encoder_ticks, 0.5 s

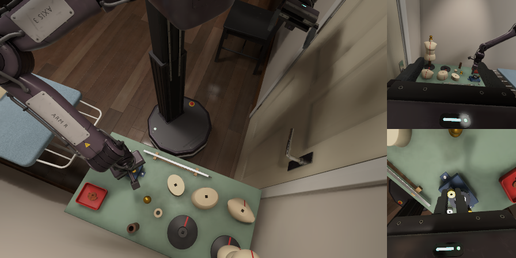R joints -15 77 -31 95 -45 -16 -86, 269 -459 92, 0 0 -100, -7 -100 0, 14. L joints -38 29 38 140 -65 31 -136, 325 149 483, 40 -91 -7, -91 -41 10, 110. Torso joints 931. Base. Camera 500 -417 886, -26 31 -92, 63 77 8
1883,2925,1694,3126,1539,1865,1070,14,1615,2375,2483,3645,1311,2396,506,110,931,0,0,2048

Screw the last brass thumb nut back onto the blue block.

1870,2913,1678,3117,1572,1863,1032,10,1615,2375,2484,3645,1311,2396,506,110,931,0,0,2048
